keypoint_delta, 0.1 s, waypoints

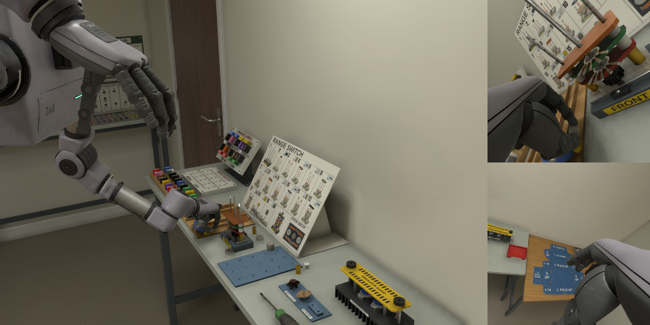R -163 153 599, 0 100 0, 99 0 -11, 96, tips 15 -12 123, 26 105 124, 5 106 125, -16 106 122, -40 102 103. L -141 722 1402, 0 93 37, -65 28 -70, 1, tips 14 -34 124, 21 -57 125, 5 -44 66, -12 -41 59, -27 -39 53. Base. Camera 752, -1 33 94, 100 4 0

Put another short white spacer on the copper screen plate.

R500500500 L501492499502499504496501498t502496499i500503499m500500501r500500501l500500500 B500500500
